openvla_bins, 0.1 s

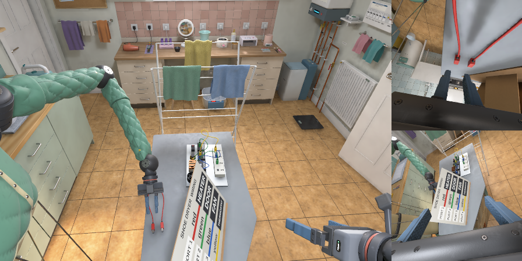R 259 209 503, -32 6 95, 94 16 31, 110. L -193 356 1019, 11 97 -20, 99 -9 12, 26. Base. Camera 1837, 1 -78 -63

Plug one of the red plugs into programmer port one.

128 128 128 128 128 128 255 128 137 127 128 127 127 60 128 128 128
